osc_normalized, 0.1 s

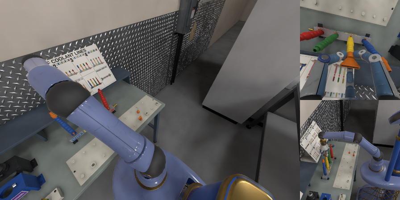R 595 69 249, -3 -1 -100, 32 95 -2, 18, tips 0 -17 146, 15 9 146, -15 8 146. Base. Camera -9 90 729, 43 -52 -74, -77 -64 0

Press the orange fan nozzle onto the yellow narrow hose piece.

[0.001, 0.001, 0.007, 0.000, 0.000, 0.000, 0.95, 0.000, -0.007, 0.006, 0.007, 0.001, 0.001, -0.008, 0.001, 0.002, 0.000, 0.000, 0.000]
